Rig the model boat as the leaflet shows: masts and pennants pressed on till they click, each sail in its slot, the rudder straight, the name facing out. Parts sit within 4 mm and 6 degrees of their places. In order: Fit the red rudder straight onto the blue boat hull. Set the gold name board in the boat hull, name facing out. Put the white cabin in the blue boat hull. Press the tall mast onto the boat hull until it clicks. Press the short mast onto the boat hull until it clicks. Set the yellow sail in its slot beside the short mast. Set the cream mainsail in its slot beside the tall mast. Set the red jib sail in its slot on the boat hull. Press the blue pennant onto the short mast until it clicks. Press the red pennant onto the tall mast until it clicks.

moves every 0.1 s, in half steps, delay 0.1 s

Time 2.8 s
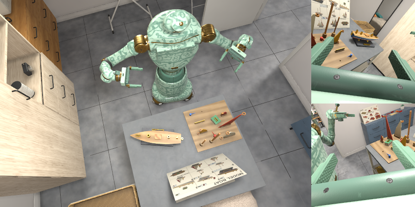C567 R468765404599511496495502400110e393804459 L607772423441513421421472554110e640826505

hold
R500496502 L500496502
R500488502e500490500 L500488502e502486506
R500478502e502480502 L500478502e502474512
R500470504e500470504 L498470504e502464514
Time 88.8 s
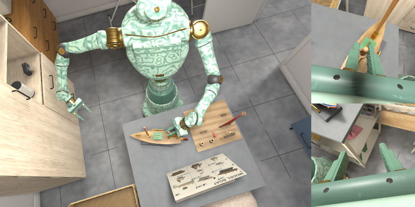C567 R368806353560562448435499424062e357726433 L506796320426563477470499595016e582763395

hold
hold
L500504500500500498515
hold
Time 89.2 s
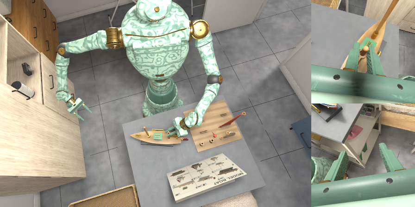C567 R368806354560562448435499424062e357726433 L506796320426563477470500595016e582764396

hold
hold
L510490504
L526478509
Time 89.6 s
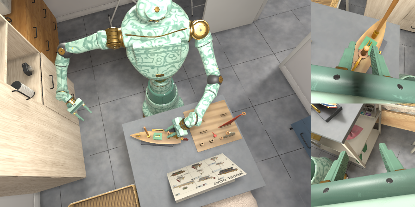C567 R368806353560562448435499424062e357726433 L506797320426564477470500595031e582764395

L544468513
L562466515e546492521
L580478512500496502500
L594498508500490502500
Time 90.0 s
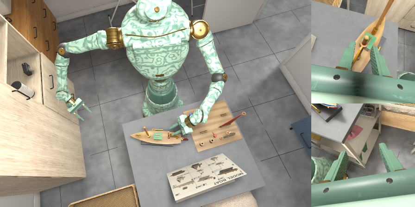C567 R368806353560562448435499424062e357726433 L515791322427564477470500595031e589762398

L604512506500488500500
L610516505500488500500
L610516503500488500503
L610518503500488500500
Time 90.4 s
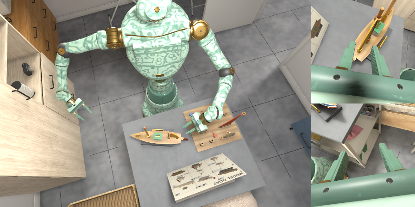C567 R368806353560562448435499424062e357726433 L537792324428563470462500592031e602761408

L610518505502488500500e533492537
L608516506500486500500
L608516504500486500503
L610516503500488500500
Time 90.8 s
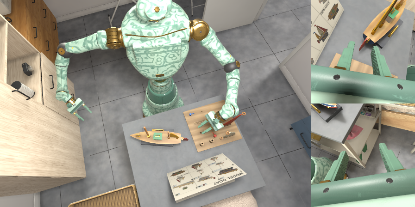C567 R368806353560562448435499424062e357726433 L561796325432563463453500588034e609759416

L610516503500488500500
L610516503500486500500
L608516506500486500500
L604516506500488500500
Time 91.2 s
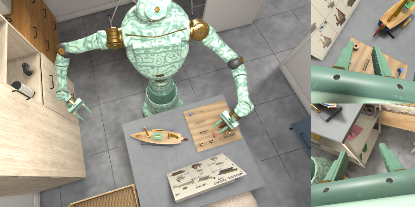C567 R368806353560562448435499424062e357726433 L586799326435563457444500583037e614755421

L590514504500490498500
L568510502500492498500
L542506501502494500500
L516502500
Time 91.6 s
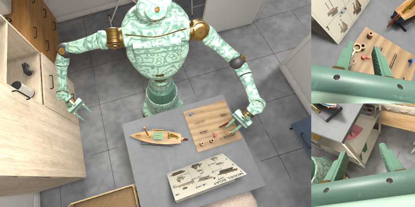C567 R368806353560562448435499424062e357726433 L605802327439563452438500579037e616753420

hold
hold
hold
L494512492
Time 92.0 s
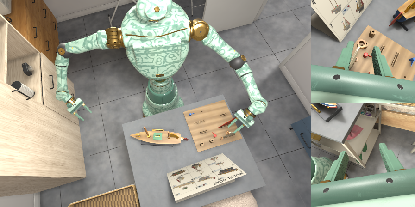C567 R368806353560562448435499424062e357726433 L607803327439563452437499578037e616752419

L484524484
L478528479
L480526480
L480524484500500498500
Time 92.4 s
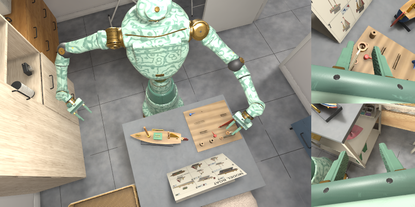C567 R368806353560562448435499424062e357726433 L605807324439563452437499578037e613754416

L482522486
L490514490
hold
hold
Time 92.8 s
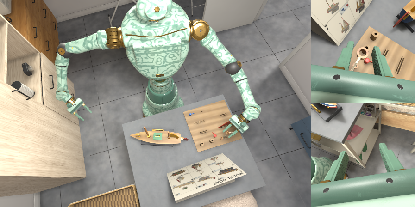C567 R368806353560562448435499424062e357726433 L601811321440564452437500578037e609756412

L500500502500500500463
hold
hold
hold
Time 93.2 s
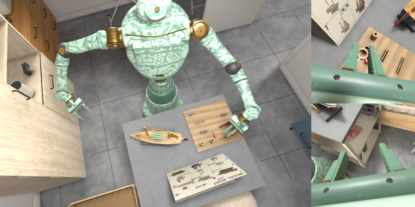C567 R368806353560562448435499424062e357726433 L601811321440564452437500578018e609756412

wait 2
L500480500
L498460500
L490450502
L476450503500502500500e514496520
